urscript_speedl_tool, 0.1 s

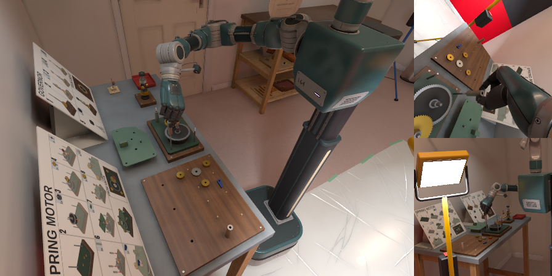R -93 514 599, -29 95 -14, 44 0 -90, 3, tips 15 33 124, 16 57 125, 6 45 63, -10 42 56, -22 42 51. Base. Camera 671, 5 70 72, 100 -7 0

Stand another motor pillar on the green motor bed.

speedl(in_tool([0.004, 0.004, 0.026, 0.00, 0.00, 0.00]), a=5)
rq_move(255)
set_thumb([0.000, 0.000, 0.000])
set_index([0.000, 0.000, 0.000])
set_middle([0.000, 0.000, 0.000])
set_ring([0.000, 0.000, 0.000])
set_little([0.000, 0.000, 0.000])
set_base([0.000, 0.000, 0.00])
